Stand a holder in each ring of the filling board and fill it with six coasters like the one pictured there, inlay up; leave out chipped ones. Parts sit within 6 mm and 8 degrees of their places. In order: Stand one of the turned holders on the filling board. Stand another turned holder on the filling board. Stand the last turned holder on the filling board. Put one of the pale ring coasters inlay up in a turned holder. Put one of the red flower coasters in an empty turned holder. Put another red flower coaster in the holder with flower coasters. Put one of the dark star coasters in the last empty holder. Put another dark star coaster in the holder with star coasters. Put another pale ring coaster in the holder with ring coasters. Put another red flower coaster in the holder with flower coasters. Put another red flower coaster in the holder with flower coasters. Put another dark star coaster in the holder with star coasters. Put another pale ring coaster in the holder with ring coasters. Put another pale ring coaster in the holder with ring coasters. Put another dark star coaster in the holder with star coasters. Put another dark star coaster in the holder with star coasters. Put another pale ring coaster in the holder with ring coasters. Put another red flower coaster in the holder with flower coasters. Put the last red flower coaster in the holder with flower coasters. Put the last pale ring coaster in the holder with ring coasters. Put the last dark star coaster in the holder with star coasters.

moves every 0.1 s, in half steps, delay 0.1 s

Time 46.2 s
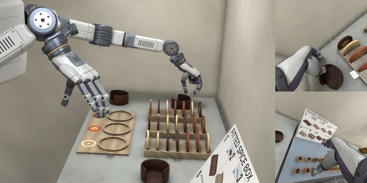C519 R469593485500600500590500456096t515488623i521606624m504606625r487607622l472604602e381581460 L565656696499600499401499512025t515473625i523433625m506433625r490460566l478461560e461592695

L502506501
hold
hold
L500502500
L502512500
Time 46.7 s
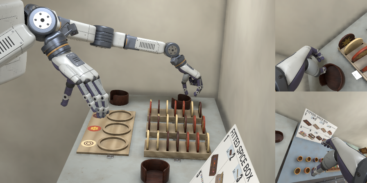C519 R469593485500600500590500456096t515488623i521606624m504606625r487607622l472604602e381581460 L566658697500600500401500512025t515473625i523433625m506433625r490460566l478461560e463593692

L502524500500502500500
L502534500
L502540500
L502538500
L500528498
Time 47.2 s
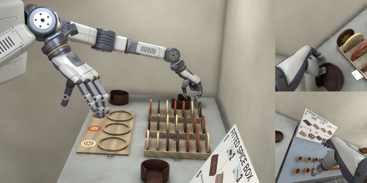C519 R469593485500600500590500456096t515488623i521606624m504606625r487607622l472604602e381581460 L566666697500600500401500513025t515473625i523433625m506433625r490460566l478461560e465597687

L500512500
L500504500
hold
hold
Lt500494500i500505500m500504500
hold
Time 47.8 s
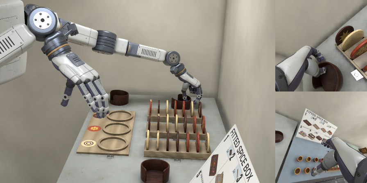C519 R469593485500600500590500456096t515488623i521606624m504606625r487607622l472604602e381581460 L566668697500600500401500513025t515473625i523433625m506433625r490460566l478461560e466598686

Li500505500m500504500
Lt500495500i500505500m500504500
Lt500495500i500505500m500504500
Lt500495500i500506500m500504500
Lt500495500i500506500m500504500
